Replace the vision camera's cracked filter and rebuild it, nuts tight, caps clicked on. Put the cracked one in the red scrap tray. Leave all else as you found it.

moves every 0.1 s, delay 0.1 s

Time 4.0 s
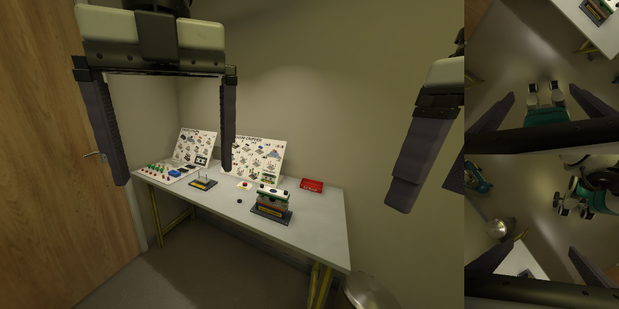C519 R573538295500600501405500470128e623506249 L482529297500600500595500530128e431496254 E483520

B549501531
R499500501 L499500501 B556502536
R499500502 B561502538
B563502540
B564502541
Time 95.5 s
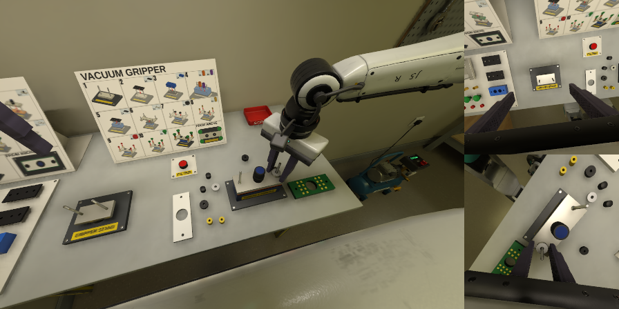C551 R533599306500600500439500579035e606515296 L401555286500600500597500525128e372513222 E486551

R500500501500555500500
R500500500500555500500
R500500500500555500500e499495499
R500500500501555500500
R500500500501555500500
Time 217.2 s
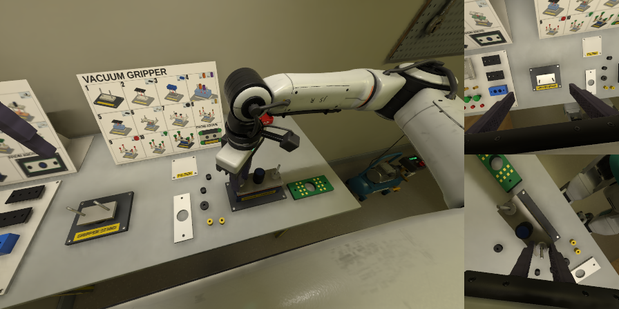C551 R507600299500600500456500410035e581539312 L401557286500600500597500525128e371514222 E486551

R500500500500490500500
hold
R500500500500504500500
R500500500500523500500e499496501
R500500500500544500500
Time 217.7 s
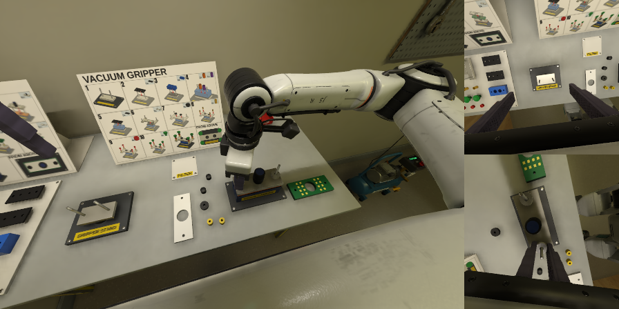C551 R507600299500600500480500402023e581539312 L401557286500600500597500525128e371514222 E486551

R500500500500554500500
R500500500500555499500
R500500500500555499500
R500500500500555500500
R500500501500555500500e500497500
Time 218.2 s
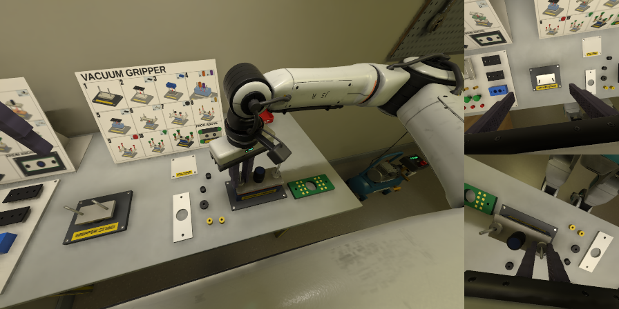C551 R507598299500600500408500461023e581536312 L401555286500600500597500525128e372513222 E486551

R500500501500555499500
R501500501500555499500
R501500500500555499500
R501500500500555499500e500495500
R501500500500555499500
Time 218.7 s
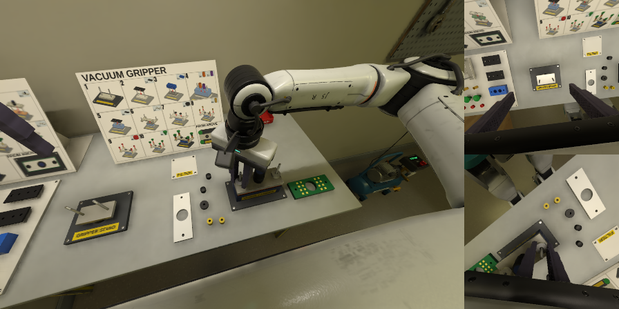C551 R507599299500600500420500560023e581536312 L401556286500600500597500525128e372514222 E486551

R501500500500556499500
R501500500500556499500
R501500500500555499500
R501500500500555499500e499496500
R501500500500555499500
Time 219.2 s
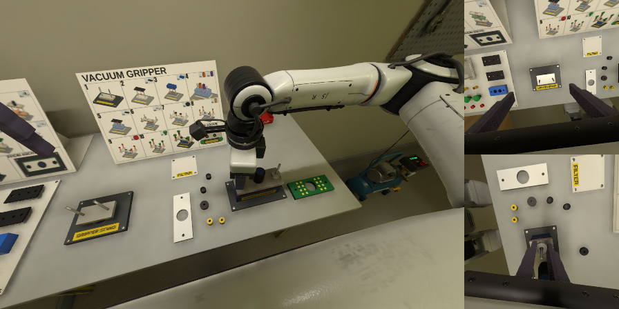C551 R507599299500600500514500599023e581535312 L401556286500600500597500525128e371514222 E486551

R501500500500555500500
R501500500500555500500
R501500500500555499500
R501500500500555499500
R501500500500555500500e500494499
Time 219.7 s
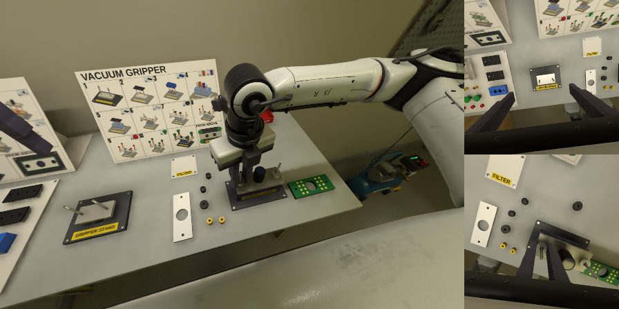C551 R507598299500600500593500536023e581533312 L401555286500600500597500525128e372513222 E486551

R501500500500555500500 Le500499500
R500500500500555499500
R500500500500555499500
R500500500500551500514
R500500500500531500512
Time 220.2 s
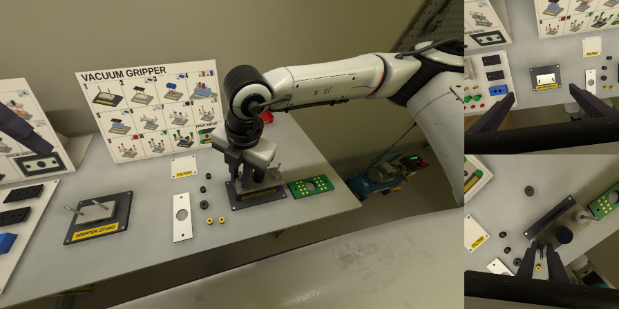C551 R506599300500600500577500437023e581531312 L401555286500600500597500525128e371513222 E486551

R500500500499511500500
hold
R500500500
hold
hold
hold
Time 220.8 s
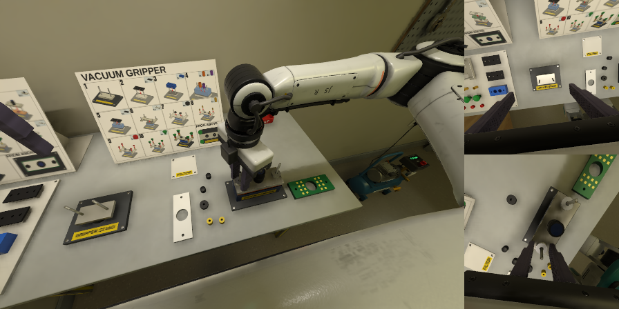C551 R507599299500600499557500418035e581531312 L401555286500600500597500525128e372513222 E486551

R500500500500476500500
R500500500500453500500
R500500500500446500500
R500500500500445500500
R500500500500445500500
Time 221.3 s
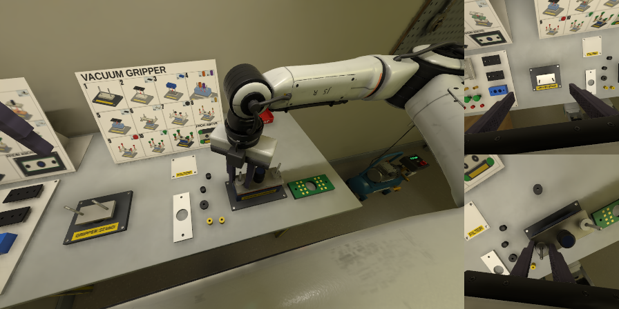C551 R507599299500600499596499471035e581532312 L401555286500600500597500525128e372513222 E486551

R500500500500445500500
R500500500500445500500
R500500500500445500500
R500501500500445500500
R500501500500445501500e501498499
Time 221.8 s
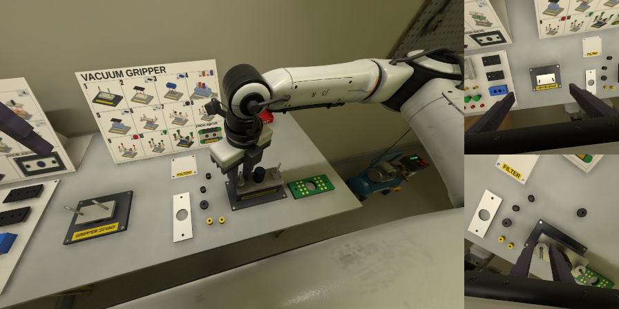C551 R507599300501600500573499569035e580534312 L401555286500600500597500525128e372513222 E486551

R500500500500445501500
R500499500500445500500
R500499500500445499500
R500500500499445500500
R500500500499445500500
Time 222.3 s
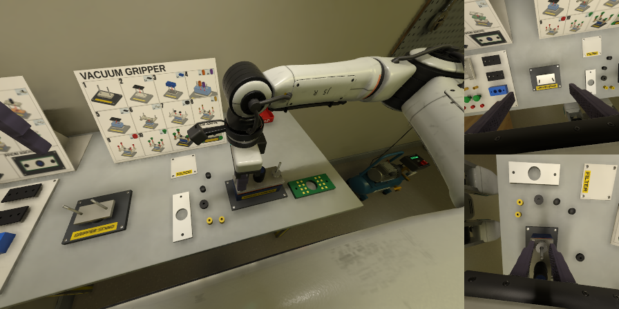C551 R507598299501600501475500597035e580533312 L401554286500600500597500525128e372513222 E486551

R500500500500445500500
R500500500500445500500e499498500
R500501500500445500500
R500501501500445500500
R500500500500445500500
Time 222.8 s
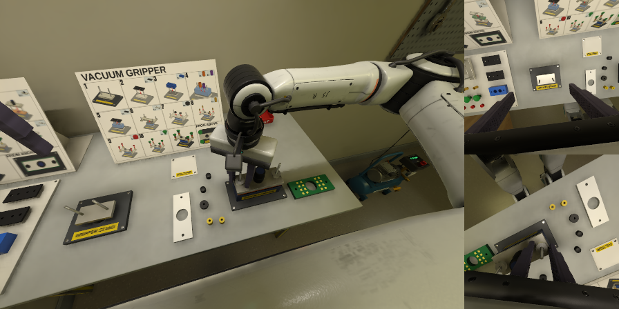C551 R507599299500600500403500526035e581535312 L401555286500600500597500525128e372513222 E486551

R500499500500445500500
R500500500500445500500
R500500500500446500500
R500500500500446500500
R500500500500445500500e499499501
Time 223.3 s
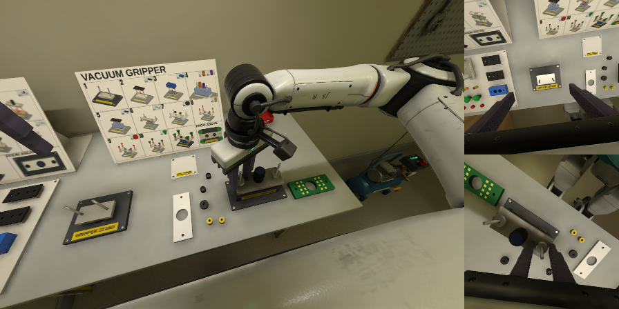C551 R507599300500600500429500429035e581536312 L401555286500600500597500525128e372513222 E486551

R500500500500448500465
R500500500500468500500
hold
hold
hold
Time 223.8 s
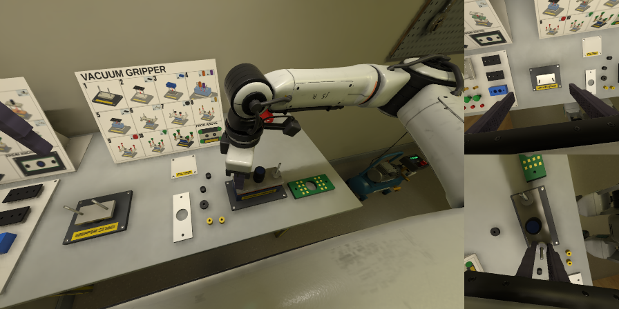C551 R507599299500600500482500402023e581537312 L401555286500600500597500525128e372513222 E486551

hold
R500500500500504500500
R500500500500523500500
R500500500500544500500
R500500500500553499500
R500500500500555499500e499495500
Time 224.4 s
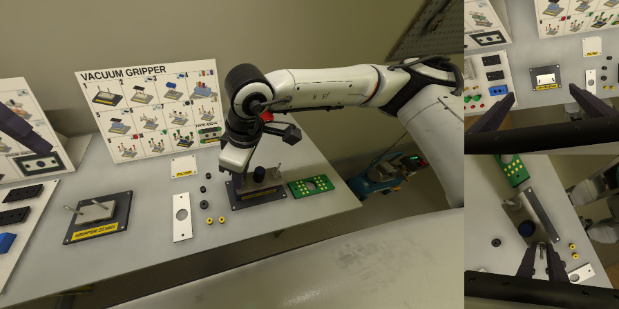C551 R507599299499600500449500414023e581537312 L401555286500600500597500525128e372513222 E486551

R500500501500555500500
R500500501500555500500
R500500501500555500500
R500500501501555499500
R501500501500555499500
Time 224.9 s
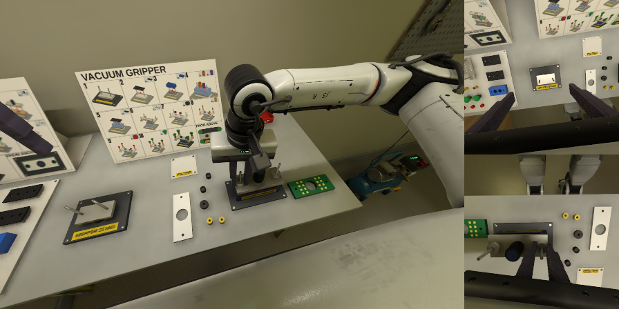C551 R507599299500600500400500502023e581536312 L401555286500600500597500525128e372513222 E486551

R501500501500555500500e500497500
R501500501500555500500
R501500500500555500500
R501500500500556499500
R501500500500555499500e500495500
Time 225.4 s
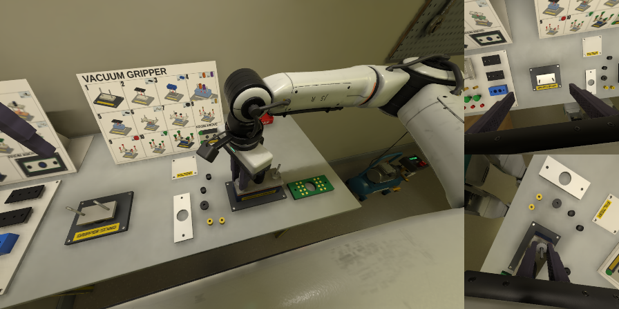C551 R507600299500600500452500588023e581536312 L401556286500600500597500525128e371514222 E486551

R501500500500555500500
R501500500500555500500
R501500500500555499500
R501500500500555499500
R501500500500555499500
